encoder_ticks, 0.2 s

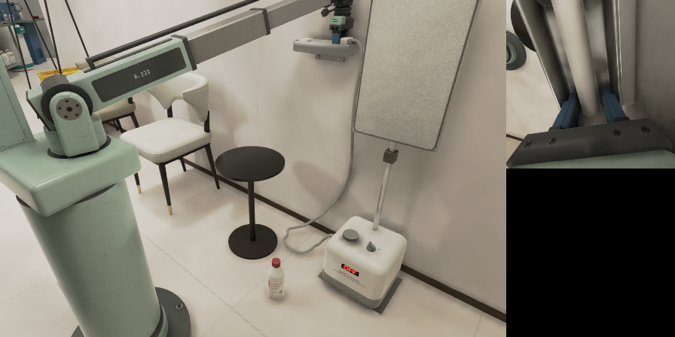R joints 20 103 268 272 0 -103 76, 1002 -341 1022, 0 0 -100, 100 -9 0, 43. Camera -287 -874 1231, 69 53 -49, 60 -80 -3
2272,3224,268,272,2047,872,2907,43

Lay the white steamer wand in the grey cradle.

2271,3237,270,274,2047,858,2909,43
